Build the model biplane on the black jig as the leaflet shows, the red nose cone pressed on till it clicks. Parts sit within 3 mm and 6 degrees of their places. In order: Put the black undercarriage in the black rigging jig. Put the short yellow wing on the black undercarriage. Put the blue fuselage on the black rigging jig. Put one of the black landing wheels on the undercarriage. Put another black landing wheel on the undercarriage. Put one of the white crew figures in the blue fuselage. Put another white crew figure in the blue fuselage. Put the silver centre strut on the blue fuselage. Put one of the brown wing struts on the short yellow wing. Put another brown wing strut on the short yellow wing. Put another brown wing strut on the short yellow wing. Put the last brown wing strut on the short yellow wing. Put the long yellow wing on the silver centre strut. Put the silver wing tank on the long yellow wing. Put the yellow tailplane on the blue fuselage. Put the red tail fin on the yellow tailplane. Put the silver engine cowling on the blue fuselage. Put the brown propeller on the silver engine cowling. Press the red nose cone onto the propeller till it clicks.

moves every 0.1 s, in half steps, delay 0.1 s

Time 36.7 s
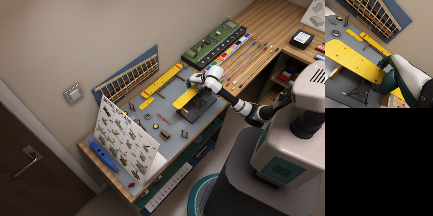C555 R535768465499600500428499569051t514515624i523580625m506581625r490543556l478541551e612759411

R525512471
R511510484
R505510493
Rt502517498
R500500498
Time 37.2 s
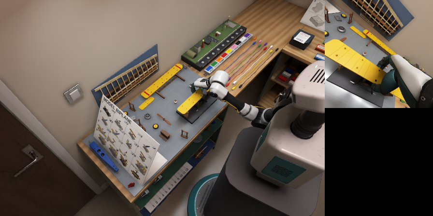C555 R539771461500600500428500569051t514515624i523580625m506581625r490543556l478541551e617761408

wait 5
R498498498
hold
R498498498
hold
hold
R497502496502502500500
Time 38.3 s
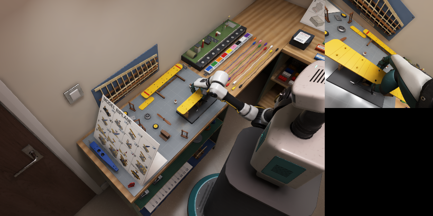C555 R539771461500600499428500569051t515514624i523580625m506580625r490543556l478541551e616761408

R495506497504502499500
R495508497
R498506498
R500504498
R500504498
